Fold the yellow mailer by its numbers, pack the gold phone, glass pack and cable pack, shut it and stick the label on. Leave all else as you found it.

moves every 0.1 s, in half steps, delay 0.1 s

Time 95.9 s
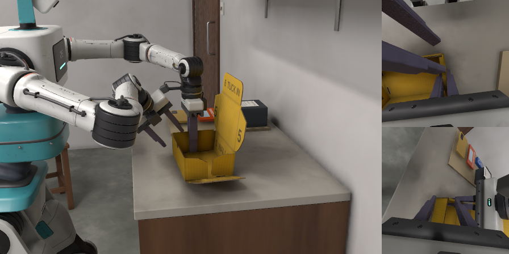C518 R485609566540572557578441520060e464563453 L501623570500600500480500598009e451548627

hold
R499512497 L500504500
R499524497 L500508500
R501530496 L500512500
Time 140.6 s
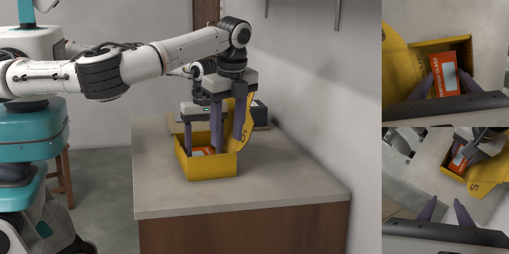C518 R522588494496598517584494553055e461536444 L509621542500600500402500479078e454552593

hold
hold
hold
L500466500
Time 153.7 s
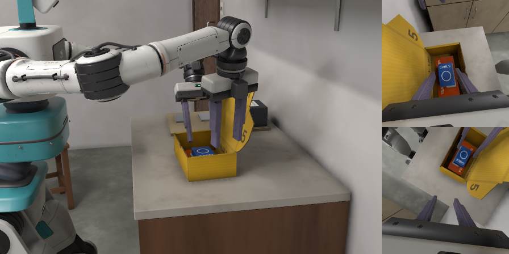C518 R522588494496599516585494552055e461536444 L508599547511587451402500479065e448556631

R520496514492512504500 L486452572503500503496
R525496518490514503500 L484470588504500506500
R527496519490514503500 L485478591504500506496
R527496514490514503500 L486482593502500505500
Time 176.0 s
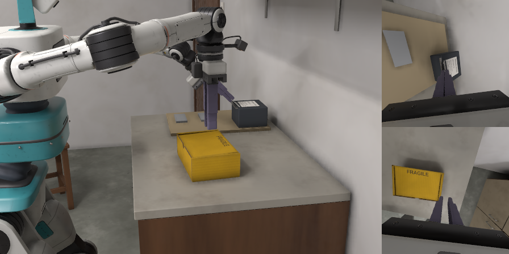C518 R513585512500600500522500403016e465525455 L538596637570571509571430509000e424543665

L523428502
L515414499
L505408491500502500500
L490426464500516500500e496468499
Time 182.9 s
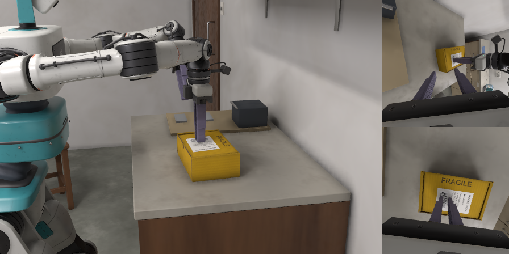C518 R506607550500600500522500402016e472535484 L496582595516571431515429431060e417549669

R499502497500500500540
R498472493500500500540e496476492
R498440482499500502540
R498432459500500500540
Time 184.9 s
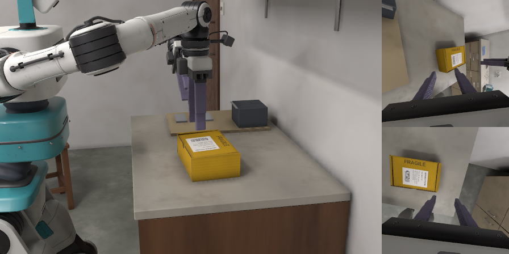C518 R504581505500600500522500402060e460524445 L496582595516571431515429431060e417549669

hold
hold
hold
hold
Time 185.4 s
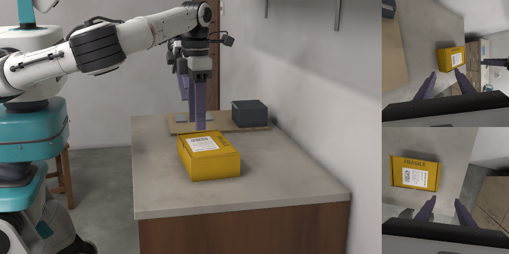C518 R504581505500600500522500402060e460524446 L496582595516571431515429431060e417549669

done
